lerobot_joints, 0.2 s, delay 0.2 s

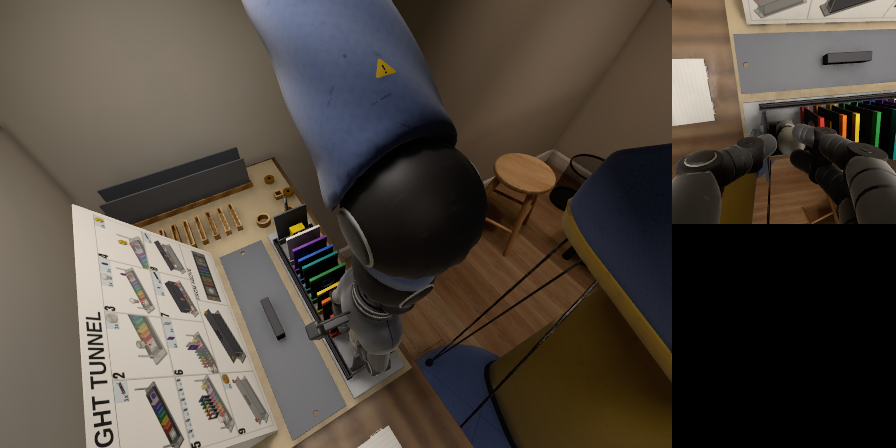R joints 105 19 -121 135 -69 -8 -83, 488 -77 159, 4 -12 -99, 25 -96 12, 15, tips 0 -20 176, 15 18 178, -15 18 178. Torso joints 846. Base. Camera 549 94 663, -9 -62 -78, -99 13 1
{"j1.pos": 104.6, "j2.pos": 18.8, "j3.pos": -120.6, "j4.pos": 135.0, "j5.pos": -69.1, "j6.pos": -7.6, "j7.pos": -82.9, "grip.pos": 10, "thumb_x.pos": 0.0, "thumb_y.pos": -19.5, "thumb_z.pos": 176.2, "index_x.pos": 15.2, "index_y.pos": 18.0, "index_z.pos": 177.8, "middle_x.pos": -15.2, "middle_y.pos": 17.9, "middle_z.pos": 177.7, "t1.pos": 845.8, "forward.pos": 0.0, "left.pos": 0.0, "turn_left.pos": 0.0}

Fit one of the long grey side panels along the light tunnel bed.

{"j1.pos": 106.4, "j2.pos": 33.0, "j3.pos": -123.4, "j4.pos": 129.7, "j5.pos": -68.9, "j6.pos": -2.6, "j7.pos": -67.4, "grip.pos": 5, "thumb_x.pos": 0.0, "thumb_y.pos": -17.0, "thumb_z.pos": 176.8, "index_x.pos": 15.2, "index_y.pos": 16.1, "index_z.pos": 178.4, "middle_x.pos": -15.2, "middle_y.pos": 16.0, "middle_z.pos": 178.3, "t1.pos": 846.1, "forward.pos": -0.1, "left.pos": 0.0, "turn_left.pos": 0.0}
